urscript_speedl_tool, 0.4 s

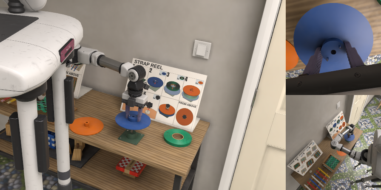R 22 757 1290, 1 100 0, 92 -1 -40, 49. Base. Camera 872, 4 44 90, 100 -9 0

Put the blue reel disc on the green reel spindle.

speedl(in_tool([0.000, 0.001, 0.023, 0.01, -0.01, -0.30]), a=5)
rq_move(167)
set_base([0.000, 0.000, 0.000])
